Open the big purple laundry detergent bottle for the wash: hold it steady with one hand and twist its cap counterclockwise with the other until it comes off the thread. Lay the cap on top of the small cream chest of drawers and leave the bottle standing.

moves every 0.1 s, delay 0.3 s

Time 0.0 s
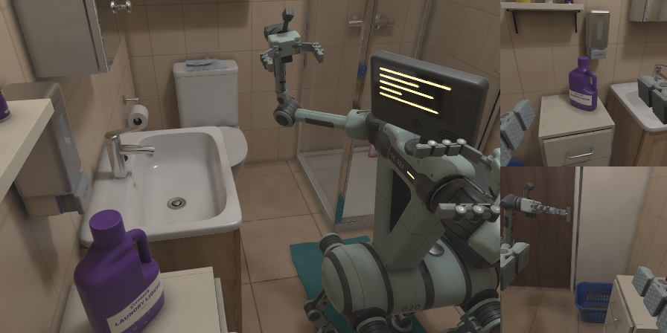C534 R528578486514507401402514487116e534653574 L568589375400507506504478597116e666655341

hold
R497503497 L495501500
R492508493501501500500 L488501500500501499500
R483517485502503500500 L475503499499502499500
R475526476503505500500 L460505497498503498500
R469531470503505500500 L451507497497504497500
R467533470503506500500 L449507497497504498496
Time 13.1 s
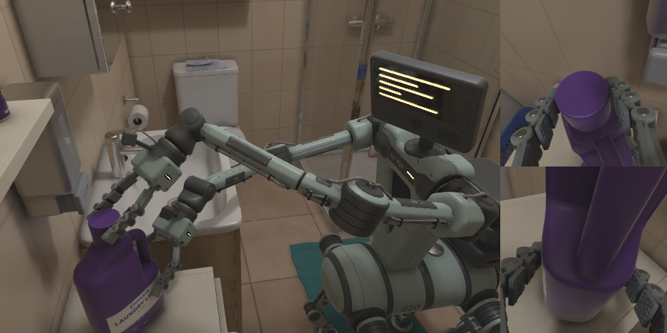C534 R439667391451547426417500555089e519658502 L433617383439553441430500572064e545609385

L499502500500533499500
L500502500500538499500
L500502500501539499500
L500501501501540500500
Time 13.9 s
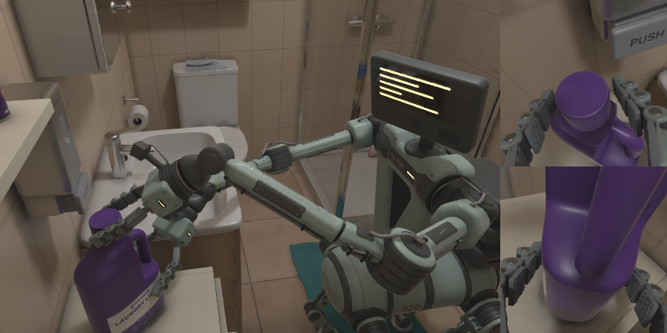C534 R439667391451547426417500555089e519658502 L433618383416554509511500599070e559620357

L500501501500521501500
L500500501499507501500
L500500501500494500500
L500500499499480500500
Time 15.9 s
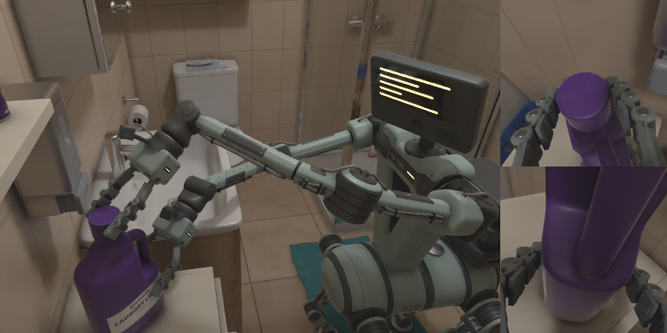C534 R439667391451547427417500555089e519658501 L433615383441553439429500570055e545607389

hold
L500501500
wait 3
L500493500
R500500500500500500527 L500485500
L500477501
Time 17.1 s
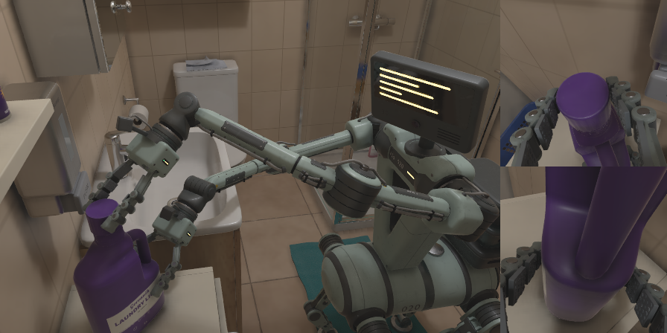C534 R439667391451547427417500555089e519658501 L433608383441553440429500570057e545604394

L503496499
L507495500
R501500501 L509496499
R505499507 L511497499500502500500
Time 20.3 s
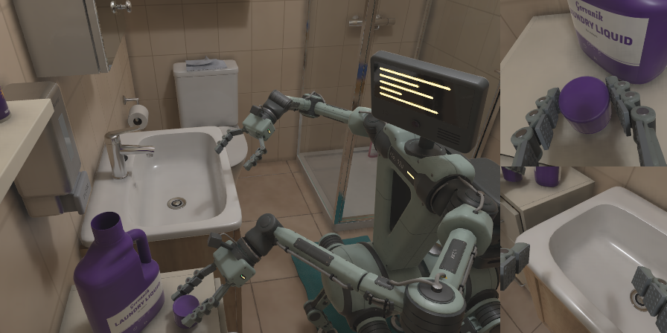C534 R485652490438550439430500571116e559656596 L464675381425553461454500589055e570632345

hold
L500499500
hold
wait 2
L500503500
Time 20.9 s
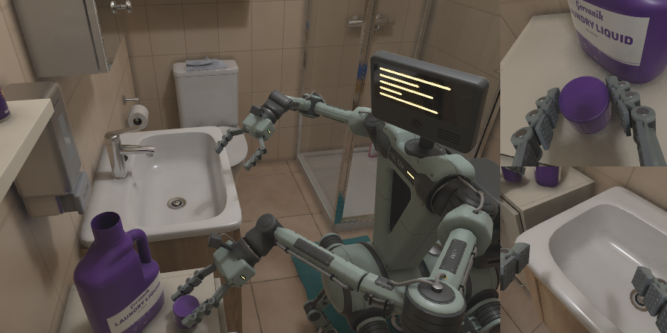C534 R485652490438550439430500571116e559656596 L464675381425553461454500589055e570631345

L500506499
L500506499
L500504499500500500517
hold
hold
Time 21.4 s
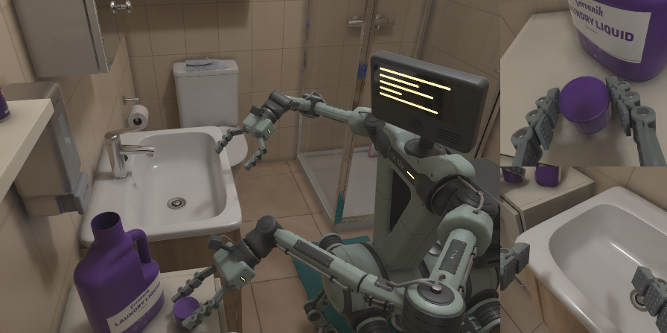C534 R485652490438550439430500571116e559656596 L464677380425553461454500589055e570632345

hold
hold
hold
L501500501
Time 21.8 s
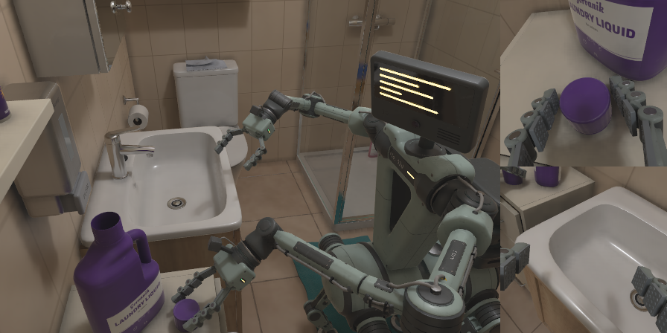C534 R485652490438550439430500571116e559656596 L464677380425553461454500589073e570633345

L505496503
L510491505500500500504
L517482509
L524474512500500500516
L526469513e509484497
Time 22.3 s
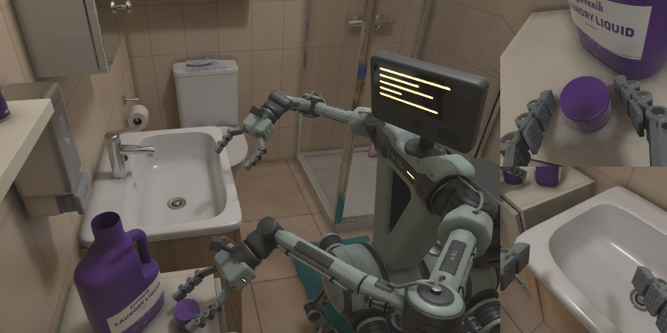C534 R484652490438550439430500571116e559656596 L466676381425553461454500589072e570632344

L524468513500500500526e508482498
L522468512
L520469510500500499508
L515477507
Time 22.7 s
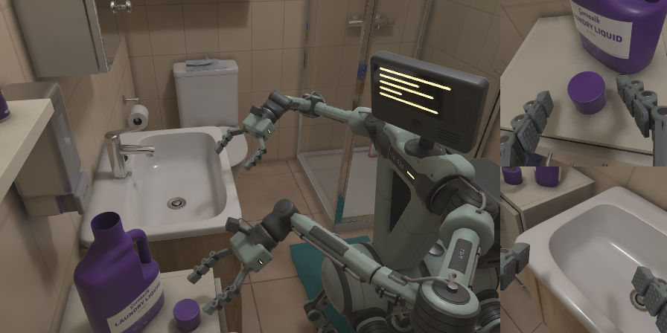C534 R485652490438550439430500571116e559657596 L477663387424552461455500589096e574626343

L509486505
L503493502
hold
L500500500
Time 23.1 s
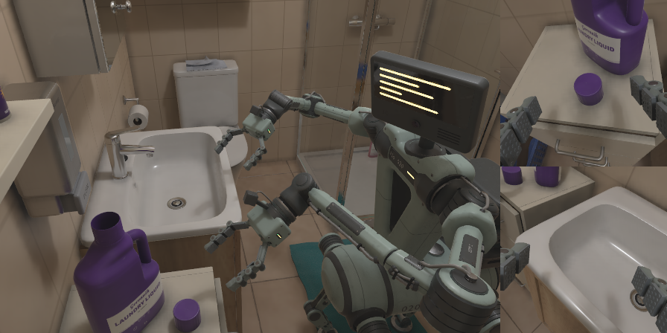C534 R485652490438550439430500571116e559656596 L484652390425553461455500589104e576622343

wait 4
L499501500
hold
hold
hold
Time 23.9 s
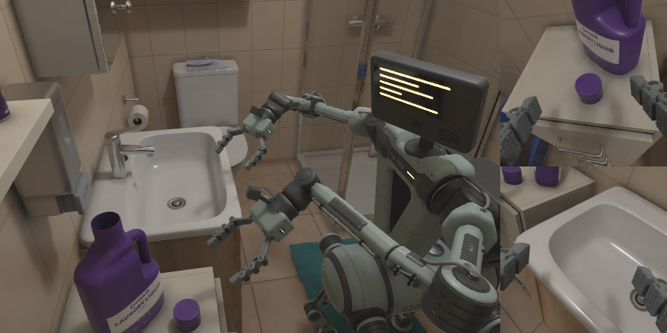C534 R485652490438550439430500571116e559656596 L484652391425553461455501589104e576621343

hold
hold
hold
hold
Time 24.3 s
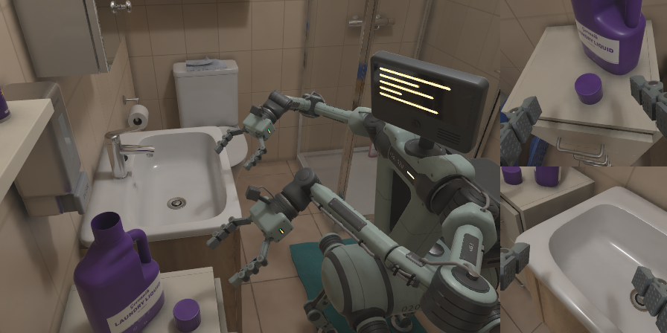C534 R485652490438550439430500571116e559656596 L484652391425553461455501589104e576622343

hold
hold
hold
hold
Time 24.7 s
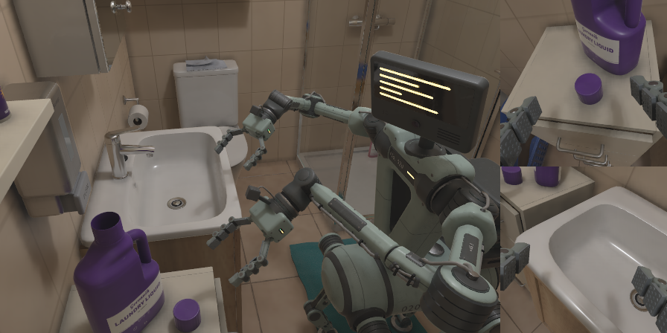C534 R485652490438550439430500571116e559656596 L484652391425553461455501589104e576622343

done
